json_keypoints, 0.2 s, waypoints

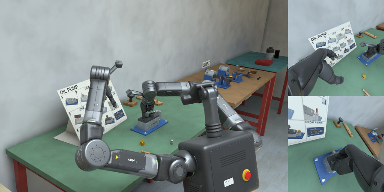R 593 54 81, 1 0 -100, 87 -49 1, 2, tips 16 35 124, 17 58 125, 6 45 63, -10 42 56, -22 42 51. L 457 331 260, 8 -49 -87, -99 -17 1, 70, tips 15 -4 125, 24 -89 126, 6 -89 126, -10 -40 66, -22 -39 60. Base. Camera -636 844 714, 80 -51 -33, -52 -85 5
{"right": {"points": [592.7, 53.9, 200.8, 583.9, 59.0, 80.8, 602.6, 48.4, 80.9], "thumb": [15.8, 35.1, 124.0], "index": [16.7, 58.2, 124.9], "middle": [6.4, 45.0, 63.1], "ring": [-9.8, 42.3, 56.3], "little": [-22.0, 41.6, 51.4]}, "left": {"points": [447.8, 390.5, 363.4, 413.0, 323.5, 259.8, 501.8, 338.8, 259.3], "thumb": [14.7, -4.3, 124.7], "index": [23.9, -89.3, 125.5], "middle": [6.3, -89.4, 125.6], "ring": [-10.2, -40.4, 66.3], "little": [-21.6, -38.6, 59.6]}, "base": [0.0, 0.0, 0.000]}

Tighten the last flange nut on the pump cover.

{"right": {"points": [592.9, 54.0, 201.7, 584.7, 58.6, 81.6, 602.2, 48.7, 81.7], "thumb": [16.8, 44.1, 122.0], "index": [16.7, 51.2, 122.9], "middle": [6.3, 45.0, 63.0], "ring": [-9.9, 42.1, 56.4], "little": [-21.5, 41.2, 51.7]}, "left": {"points": [447.7, 390.6, 363.4, 412.9, 323.5, 259.9, 501.8, 338.8, 259.4], "thumb": [14.9, -3.6, 124.6], "index": [23.9, -89.1, 125.5], "middle": [6.2, -89.3, 125.6], "ring": [-10.3, -40.6, 66.0], "little": [-21.1, -39.1, 59.3]}}
